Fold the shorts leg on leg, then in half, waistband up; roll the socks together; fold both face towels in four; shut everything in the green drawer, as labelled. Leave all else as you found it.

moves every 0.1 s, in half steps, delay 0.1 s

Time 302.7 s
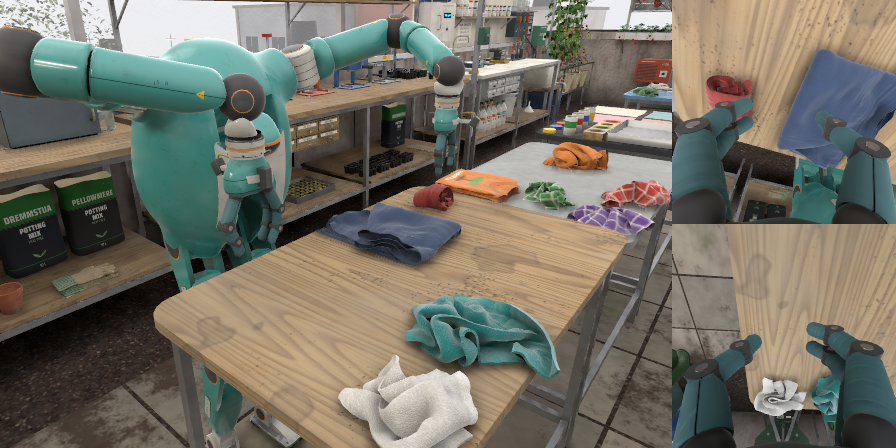C523 R464587437500600500557500582050t500466645i512533647m488533646e393513427 L568589556500600500458500409070t500544646i512457647m488457646e544509624

hold
B504500500
B513499499
B521498499
B519498499
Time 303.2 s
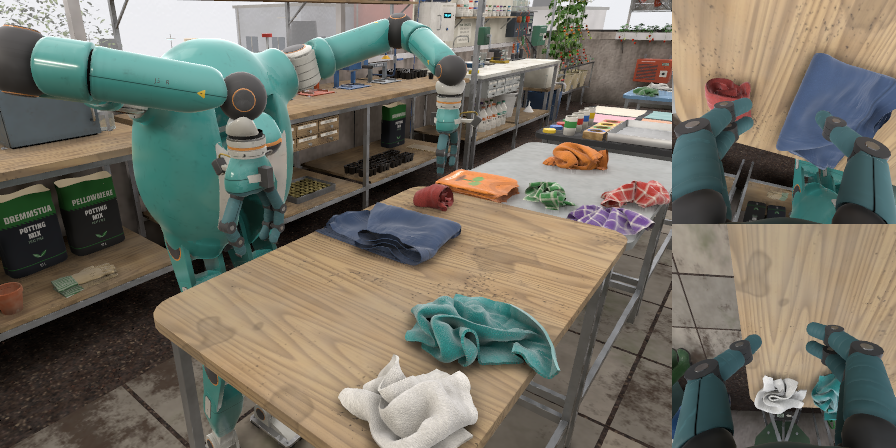C523 R467586434500600500557500582050t500466645i512533647m488533646e395513423 L571589553500600500458500409070t500544646i512457647m488457646e548509621

hold
hold
hold
hold
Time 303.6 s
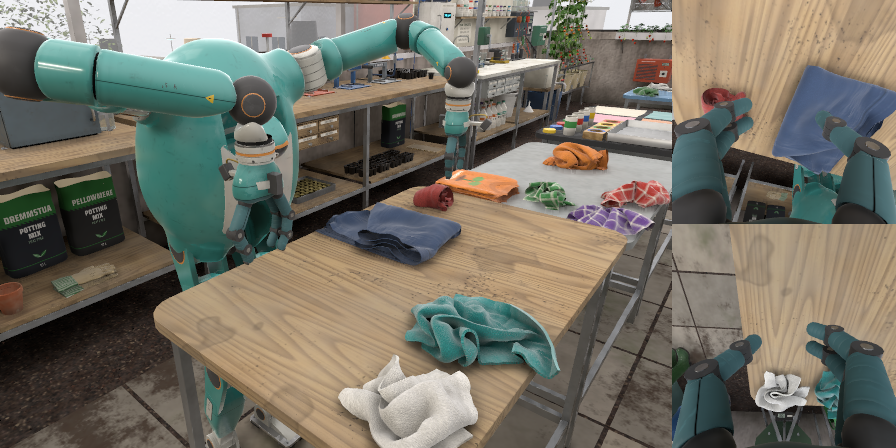C523 R468586432500600500557500582050t500466645i512533647m488533646e397513422 L572589551500600500458500409070t500544646i512457647m488457646e549509619

hold
hold
hold
hold
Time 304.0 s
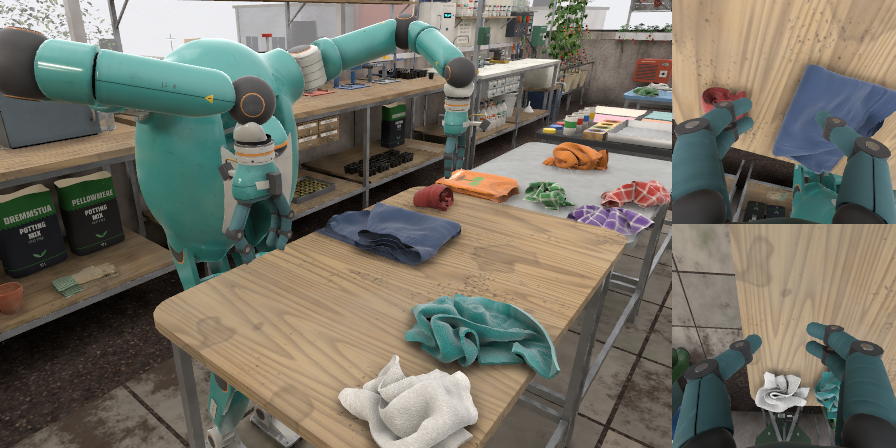C523 R469587431500600500557500582050t500466645i512533647m488533646e397513422 L573589550500600500458500409070t500544646i512457647m488457646e549509619

hold
hold
R507502499500496500500 L497500492500496500500
R511502500497494500500 L496500484499494499500i500501500m500501500
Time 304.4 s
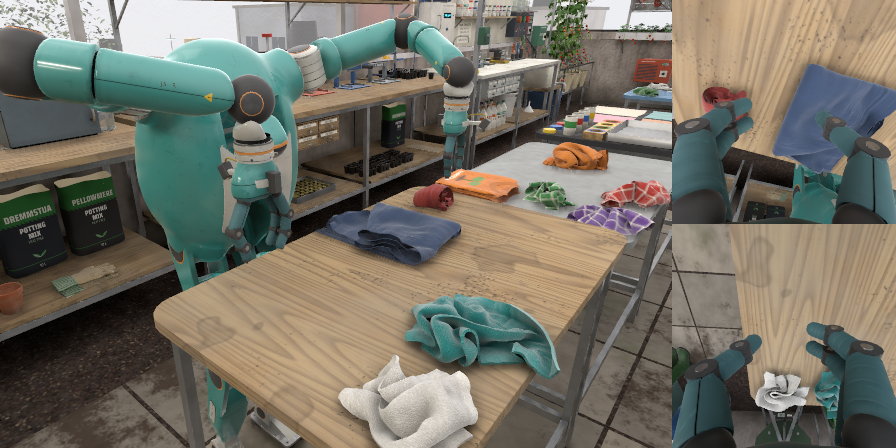C523 R469587431500600500556500583050t500466645i512533647m488533646e397513422 L572589550500600500459500409070t500544646i512457647m488457646e549509618

R514504500497492500500 L494500480497492497500t500499500
R513506499497492500500 L493500479497492500500
R516506499496490499500 L493500476497490500500t500496500i500503500m500503500
R518506499496488499500 L493500473496490499500t500499500i500501500m500501500
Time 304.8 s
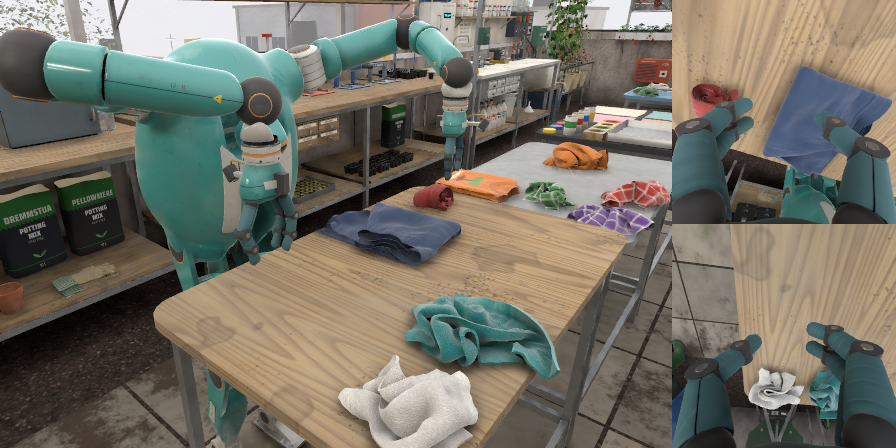C523 R472588431500600497551502586050t500466645i512533647m488533646e400514422 L571589545501600498465499406068t500543646i512458647m488458646e551509616

R521506499496486499500 L492500469496488499500t500496500i500503500m500503500
R523508500494486500500 L490500465497486497500t500499500i500501500m500501500
R527510499494484500500 L489502460497484497500i500501500
R530510499493482499500i500499500 L489502455494482497500t500499500i500501500m500501500
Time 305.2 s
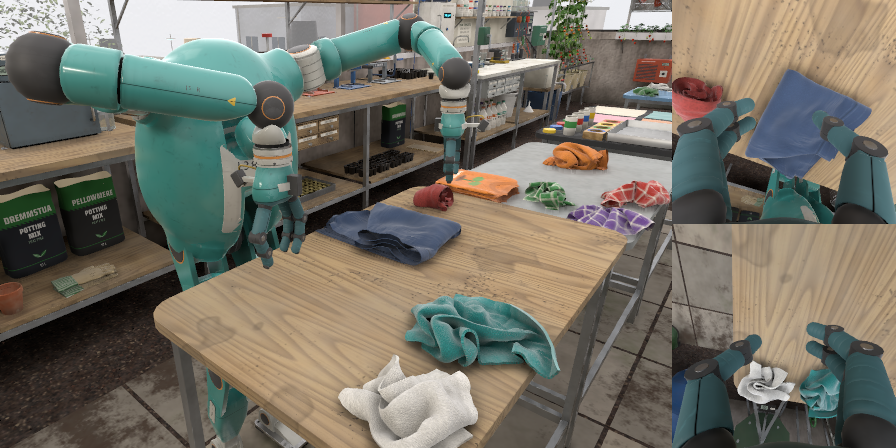C523 R477589431501600494541505591050t500466645i512533647m488533646e406515422 L569589537503600496475497403064t500541646i512460647m488460646e553510611

R533510499493480499500 L489502452494480497500t500500499i500501500
R535512499493478499500 L487502448494480497500t500499500
R537514497492476497500 L487502442492478497500t500496500i500503500m500503500
R540514497490474499500 L487502436492476497500t500499500i500501500m500501500e510498453
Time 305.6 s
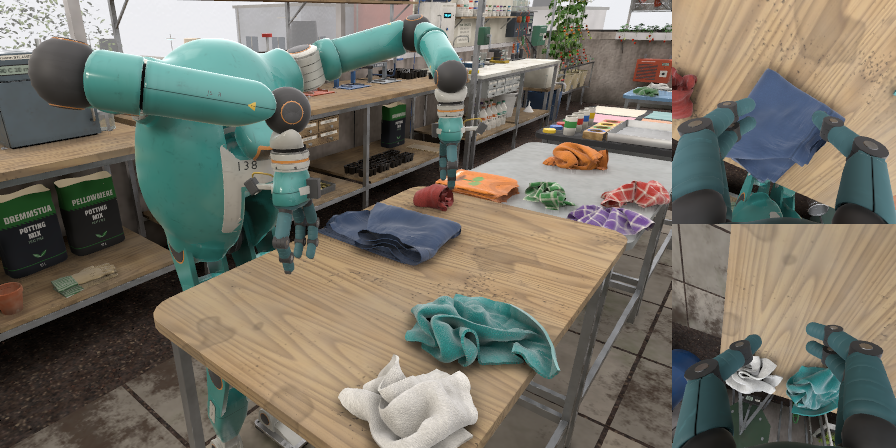C523 R485592430504599489525510596049t500466645i512532647m488533646e412517423 L566590526506599492491492401062t500540645i512461647m488461647e555511603

R542514497490472499500t500503500i500497500m500497500 L487504436493474496500t500496500i500503500m500503500e510496445
R545514497490472499500t500500501i500499500m500500501 L487504431493472496500t500499500i500501500m500501500
R545518497490472499500t500500501i500501500m500499500 L486508429492472497500t500496500i500503500m500503500
R547512496489470497500t500500501i500501500 L489502426490472496500t500499500i500502500
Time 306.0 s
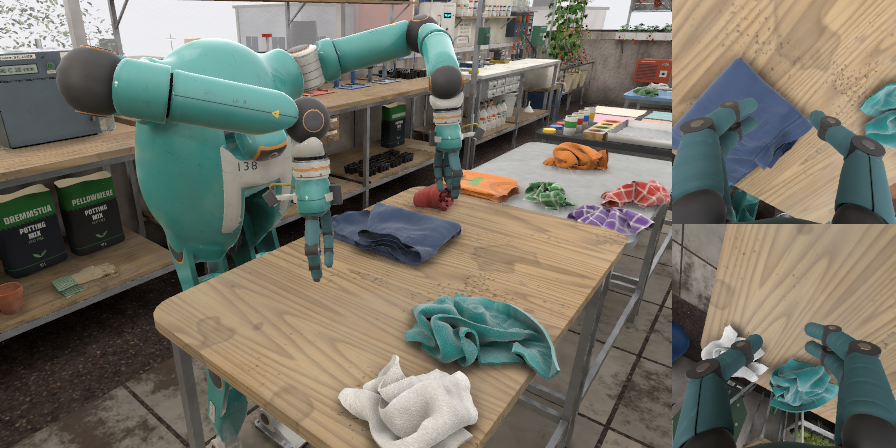C523 R495595429507598482505517598048t500467646i512531647m488532647e420520424 L563591511510599488511487401057t500537645i512463647m488463647e557511590

R545516497489470497500t500501500e535506513 L487506428490472496500t500496500i500503500m500503500
R547518499490472499500 L489508426490472496500t500499500i500501500m500501500
R545514497490472499500 L492510429489474497500i500501500m500501500
R542516497490472499500 L493516431487474499500
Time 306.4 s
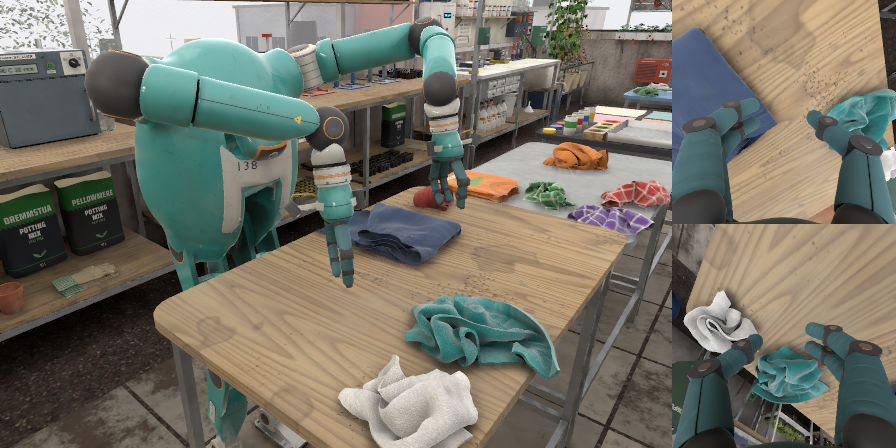C523 R505599429513596477483525595047t500468646i512531647m488531647e428522427 L561592495516597484531479407053t500535646i512465647m488465647e558513576

R542514497490472499500 L493518434487476499500i500502500m500502500
R541514499492474497500 L493520434487478499500i500501500m500501500
R538514499492476497500 L494522438489478497500t500496499i500503499m500503499
R535512496492478497500 L497522443489480497500t500498500i500502500m500502500
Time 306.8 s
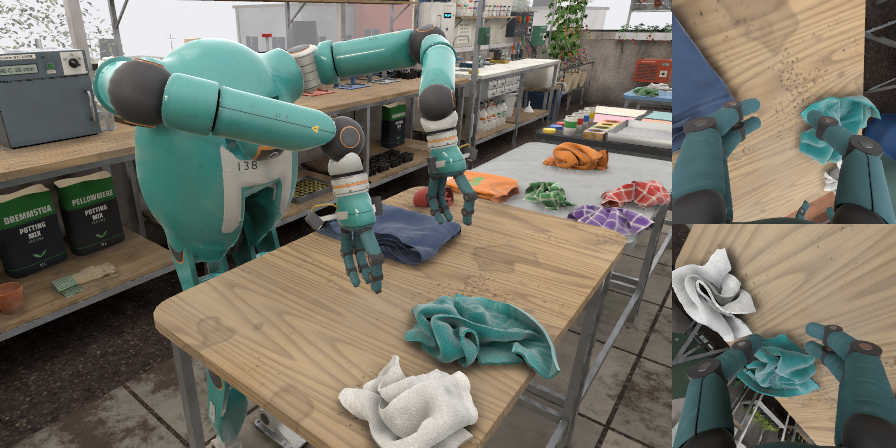C523 R515602428519595474465532588047t500468646i512531647m488531647e434525429 L559597480520596478546471416051t500534645i512466647m488466646e556517564

R533512499493478499500 L497522449489482497500t500496500i500504500m500503500
R530510499493480499500i500499500m500499500 L497522452490484499500t500500501i500501500m500501500
R525508497493484499500 L499520456493486499500m500501500e486514460
R524508499494484500500 L500518460493486499500t500501500e486512463
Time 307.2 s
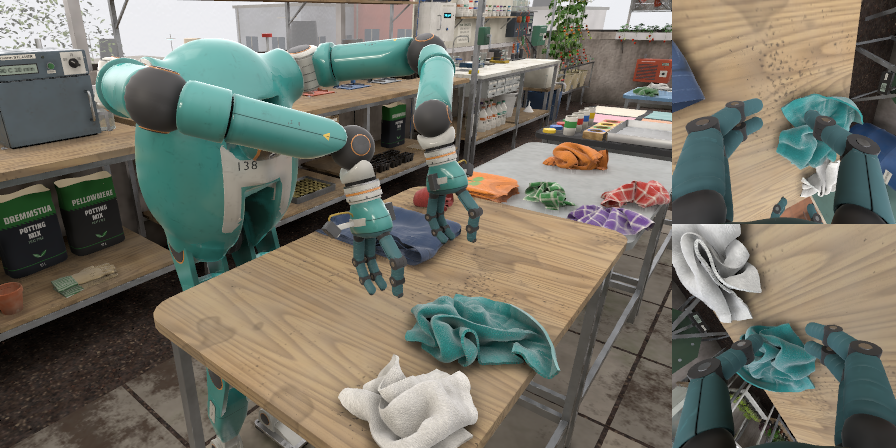C523 R521604427524593472452536580046t500468646i512531647m488531647e438527432 L559601469524594475556465425047t500532646i512469646m488468646e554522554

R521508499496486499500 L499516465493488499500
R518508499496488499500 L499518470493490499500i500501500m500501500
R517506497496490499500 L501514473493490499500
R516504499497492500500 L499510476496492499500
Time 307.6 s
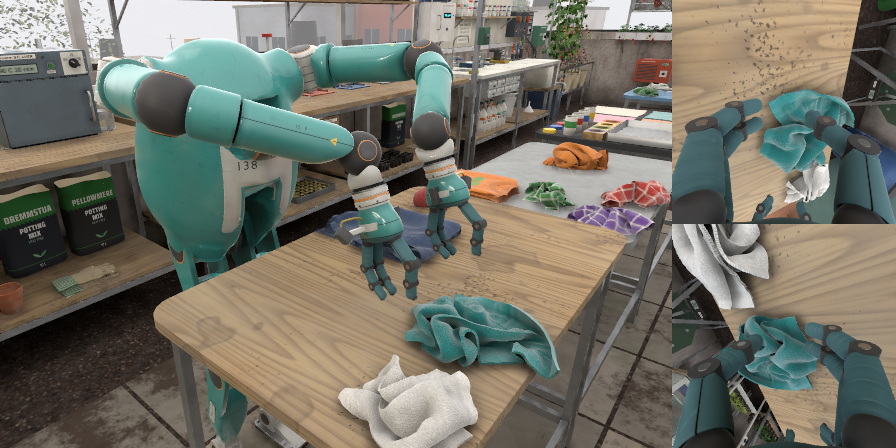C523 R526606427527592471445539574046t500468646i512531647m488531647e440529433 L559605462527592472562461432047t500532646i512469646m488469646e551525548

R513506499497492500500 L499510479497492500500
R511504500497492500500 L500508480497494500500
L500506489497496500500
R501500501 L500502497
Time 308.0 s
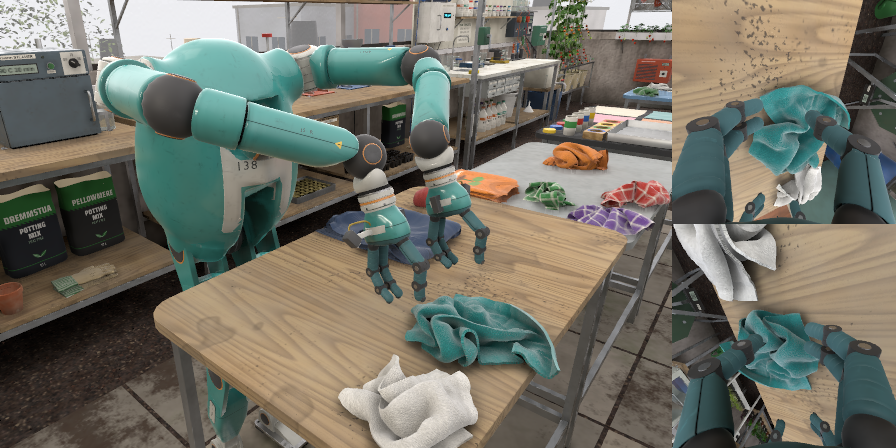C523 R528607427528592471441540570046t500468646i512531647m488531647e442530434 L559607458528592472565460436046t500532645i512469646m488469646e550527545

hold
R500500500
R500504500 L500504500
R499526501501500501500e496542484 L499526501501500501500e514538503
R497550503503500503500e493590467 L497550503504500501500e531582506
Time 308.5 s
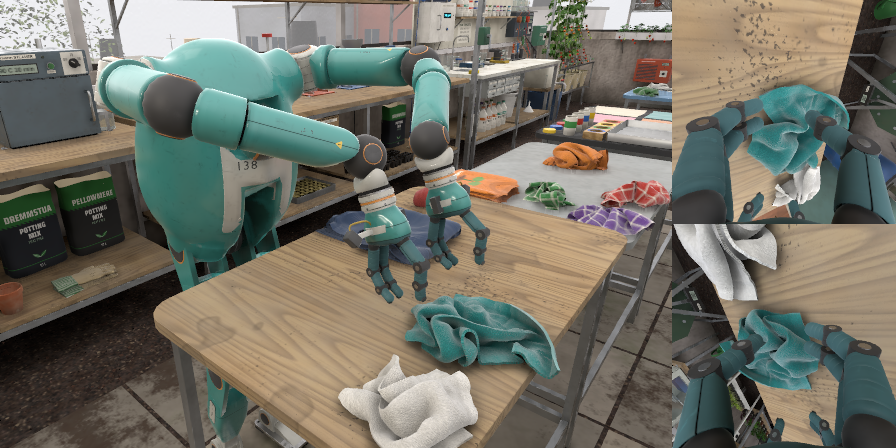C523 R528607427529591471441540570046t500468646i512531647m488531647e441533433 L559607458528591471565460436046t500532645i512469646m488469646e550530545

R496560501503500503500e493610459 L499560504504500501500e542606509
R504526496e492590463 L503528497e538592513
R504498496496500496500e493562476 L506500497497500497500e524570513
R503484497496500496500e493536490 L503486500496500496500e508546511
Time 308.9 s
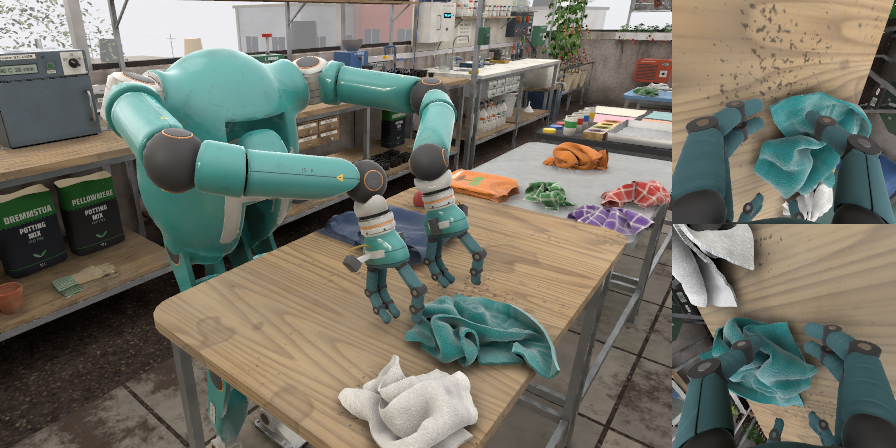C523 R528618427527592473441538571046t500468646i512531647m488531647e440554426 L558618458527592473566462435046t500532645i512469646m488469646e558551547

R503484497e494512500 L501484499e500518506
hold
hold
hold
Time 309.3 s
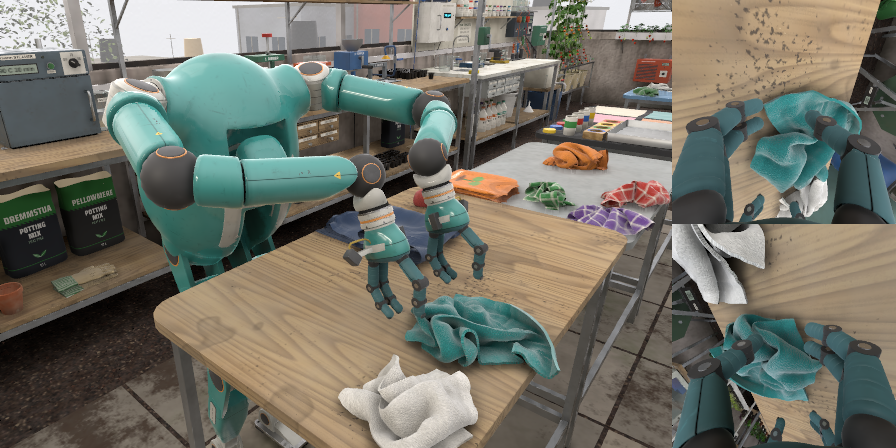C523 R528615427529591471441540570046t500468646i512531647m488531647e440555426 L559615458529591471565459436046t500532645i512469646m488469646e558553548

R501502501501500501500t500501500i500499500 L497502497501498501500t500499500
R503502503503500503500 L497502494504496504500t500495499i500503500m500503500
R503502503503498503500t500505499i500497499m500497499 L499502493504496504500t500499500i500500501m500500501
R501504501504498504500t500503500i500498500m500498500 L499502493503496506500t500496500i500503500m500503500
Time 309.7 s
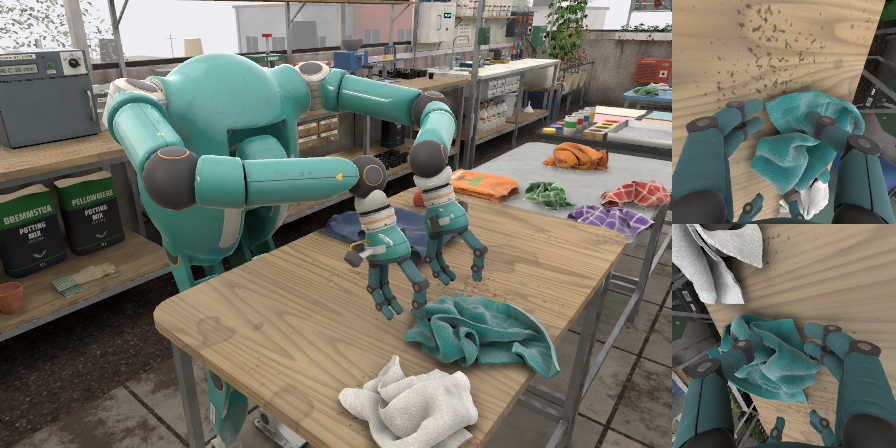C523 R529615427528592473441539571045t500468646i512530647m488530647e440555426 L559615457528592474567462436043t500530645i512470646m488470646e557553546

R503504503504500507500t500505499i500496500m500496500 L499504493504496507500t500501500i500499500m500500501
R506502503504498507500t500501500i500498500m500498500 L500504492506496506500i500501500m500501500
R506504503506498506500t500504500i500497500m500497500 L500504492506494506500t500501500
R504506501506498506500t500501500i500499500 L499506490507494507500
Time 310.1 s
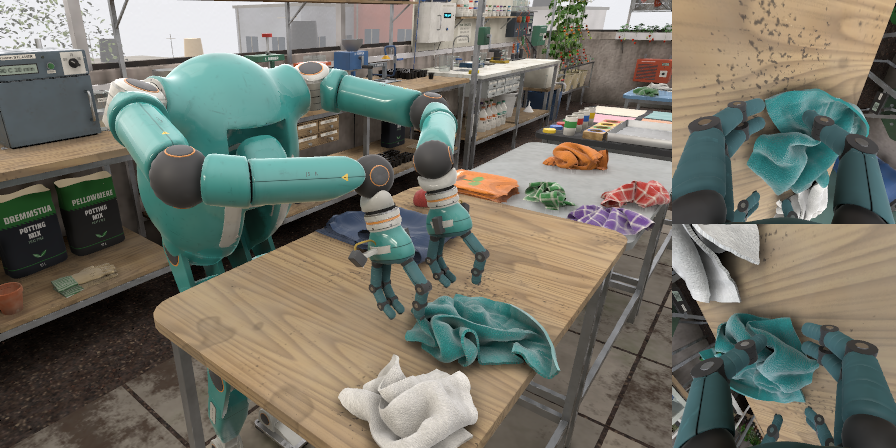C523 R529616428524594476438534571038t500472645i512527646m488527646e443555428 L559616456525594478571467437043t500530645i512471647m488471647e555553542

R504508501506498506500t500504500i500497500m500497500 L499508490506492508500
R506508500504498507500t500501500i500498500 L500508492506492508500m500501500
R507508501506498508500t500504500i500497500m500498500 L499508493508492509500t500497499i500503499m500504499
R504510501507498510500t500501500 L499508493508492509500t500498500i500502500m500502500
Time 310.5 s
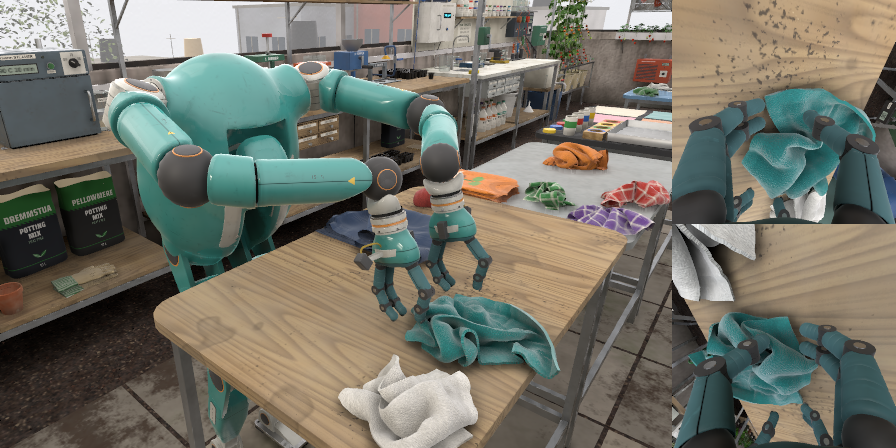C523 R530618428519596480436528571032t500475645i512524646m488524646e446555430 L558618454520597484576475440042t500530645i512471647m488471647e552554537

R503512500508498509500t500503500i500498500m500498500 L500510494507492510500t500497499i500503499m500503499
R504512499507500507500t500499500i500499500m500499500 L500512497507494510500t500501501i500499500m500499500
R504512499506500506500 L501512499507496507500t500500501i500499500m500499500
R503512497506500506500 L500512500506498506500
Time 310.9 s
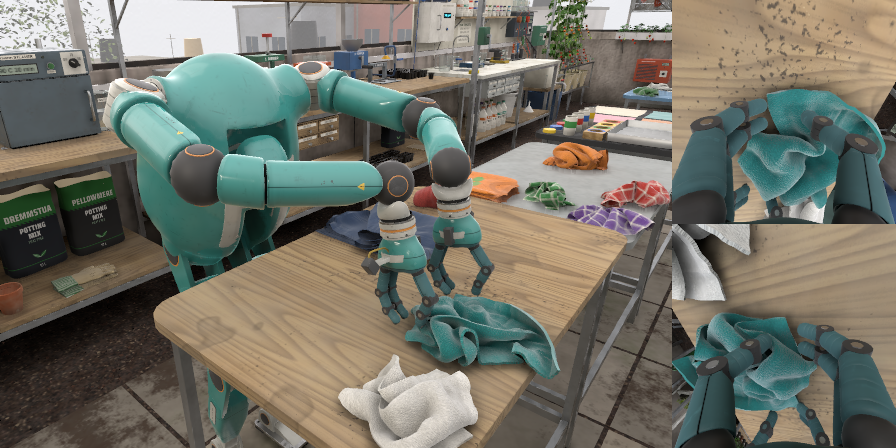C523 R531620428514598486434520572029t500477645i512523646m488523646e450556433 L558620453513599491580484443038t500528645i512473646m488474646e549555533

R501514496506500506500 L500514500503500506500
R503516497506500506500 L500516500503500506500
R503516497506500506500 L501516501503500506500
R503514497504500504500m500501500 L501514501504500504500i500501500
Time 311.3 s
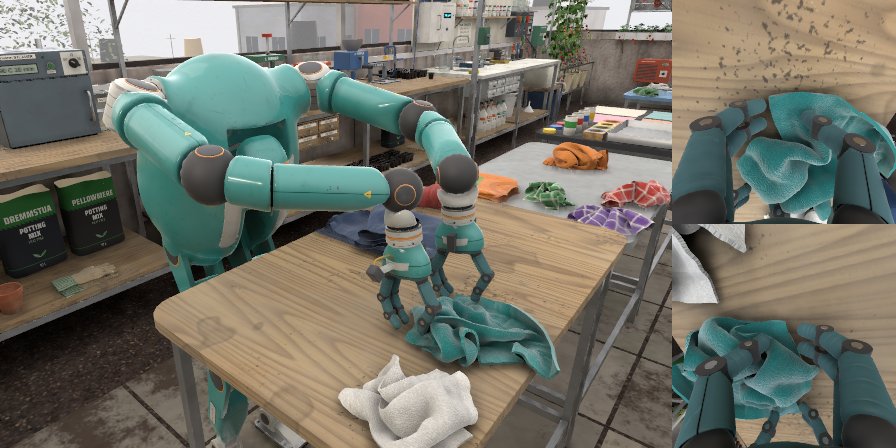C523 R532623427509599490433513573030t500476645i512523646m488523646e453557436 L558623453509599494581489443038t500528646i512473646m488473646e547556531

R503514497504500504500t500503500i500498500m500498500 L500514500504500504500
R501516499504500504500t500499500i500501500m500501500 L499512499
R501516499504500504500t500502500i500498500m500498500 L501512499501500501500
R501520499t500498501i500501500m500500501 L501514499503500503500m500500501
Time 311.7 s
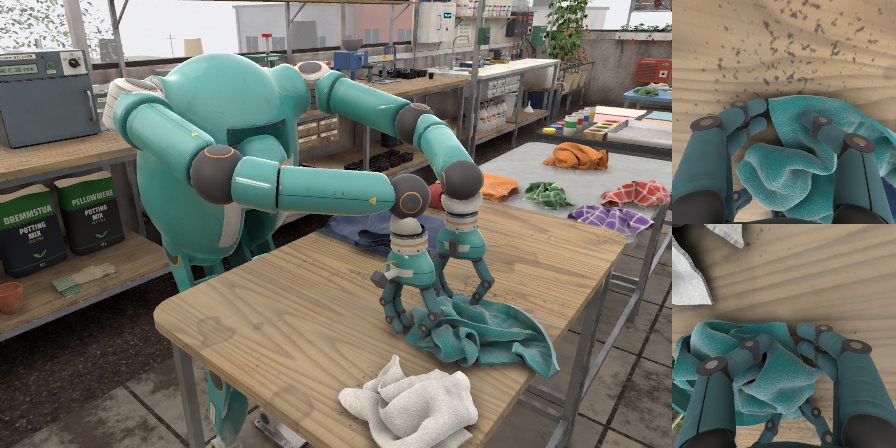C523 R532624427507599493433510573028t500477644i512522646m488523646e455558438 L558625453507600496581492443038t500528646i512473646m488473646e546557529

L501514499i500499501
Rt500497502 L501514499
hold
Rt500496502
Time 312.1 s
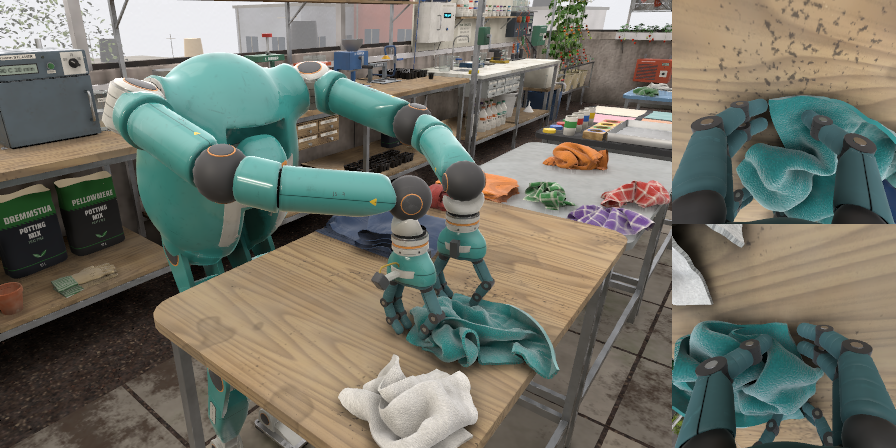C523 R532625427507599493433510573027t500478644i512523646m488523647e455558438 L558625453505600497582494442037t500529646i512474646m488474646e545557528

Rm500499499 L503514497499500499500i500499501
R499514499493500496500t500502500i500497499m500495498 L504512499496500493500t500495499i500502500m500502500
R497512500486500489500t500508498i500492498m500491497 L506512497493500490500t500490497i500506499m500506499
R500510500489500491500t500515495i500486496m500486496 L507512496494500492500t500482494i500513497m500512497
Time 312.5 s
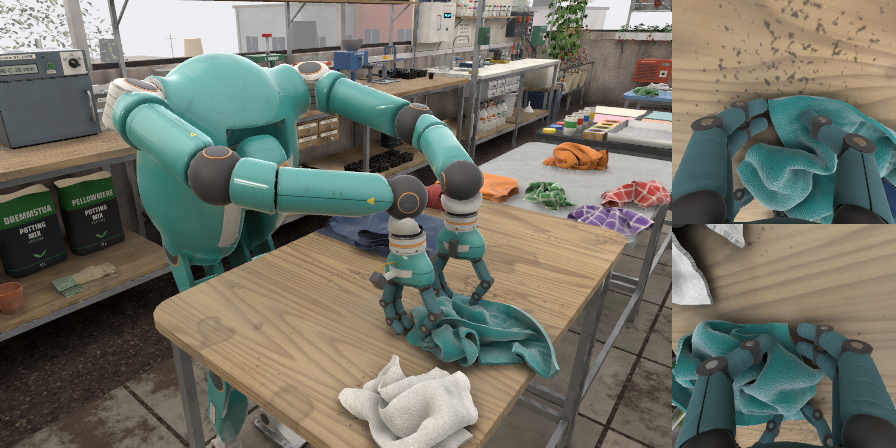C523 R532625427512598487433518572023t500479644i512520646m488519645e452558435 L558625453508600494581490442032t500524645i512475646m488475645e547557530

R503508497t500521491i500483494m500483494 L508512497497498494500t500476491i500519495m500518495
R503506497500500500500t500519492i500486495m500485495 L508508497497498494500t500480492i500517495m500517496
R501502499499498499500t500512496i500491497 L507504496t500486495i500513497m500513497
R501500499t500507498i500494499m500493498 L506502497t500492498i500508499m500508499
